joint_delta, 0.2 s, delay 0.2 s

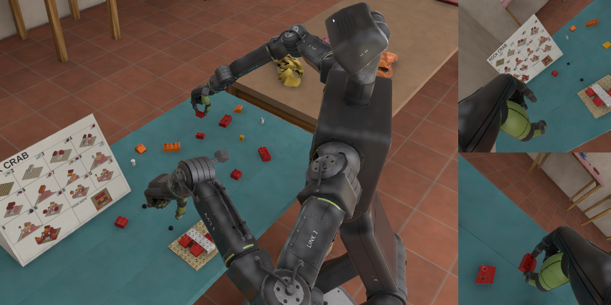R joints 83 57 -119 72 -123 29 -117, 571 -457 82, 0 0 -100, 95 -31 0, 15, tips 15 26 124, 15 67 125, 7 44 66, -10 40 59, -21 40 53. L joints 58 82 -43 128 84 -70 19, 401 287 335, 0 0 -100, -90 44 0, 22, tips 15 -21 124, 15 -73 125, 6 -44 74, -10 -40 66, -22 -40 59. Torso joints 475. Base. Camera 93 977 1164, 18 -74 -65, -96 -27 4

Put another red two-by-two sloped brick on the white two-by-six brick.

R470483549708292685761486t501517496i502483495m500501497r500501498l500501498 L497500498500498504500501t500500500i500500500m500500501r500500500l500500500 T502 B500500500
